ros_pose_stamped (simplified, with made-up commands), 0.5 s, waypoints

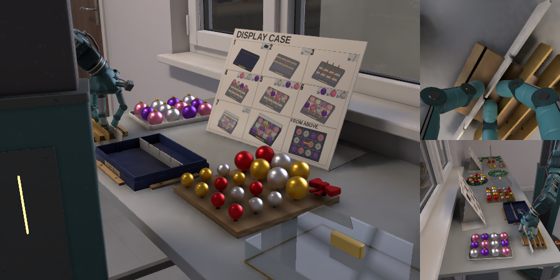R 459 -149 32, 0 0 -100, -27 96 0, 17, tips 0 -17 153, 15 9 152, -15 9 153. Base. Camera -930 -131 449, 92 -21 -33, -23 -97 -3
pose: {position: {x: 0.4593, y: -0.1495, z: 0.0324}, orientation: {x: -0.135, y: 0.991, z: 0.002, w: 0.000}}
gripper: {position: 0.0172}
thumb: {thumb_x: 0.0000, thumb_y: -0.0167, thumb_z: 0.1526}
index: {index_x: 0.0148, index_y: 0.0085, index_z: 0.1524}
middle: {middle_x: -0.0147, middle_y: 0.0085, middle_z: 0.1527}
base: {forward: 0.0000, left: 0.0000, turn_left: 0.000}

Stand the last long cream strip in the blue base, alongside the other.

pose: {position: {x: 0.4594, y: -0.1495, z: 0.0323}, orientation: {x: -0.135, y: 0.991, z: 0.002, w: 0.000}}
gripper: {position: 0.0000}
thumb: {thumb_x: 0.0000, thumb_y: -0.0089, thumb_z: 0.1527}
index: {index_x: 0.0063, index_y: 0.0035, index_z: 0.1526}
middle: {middle_x: -0.0064, middle_y: 0.0036, middle_z: 0.1528}
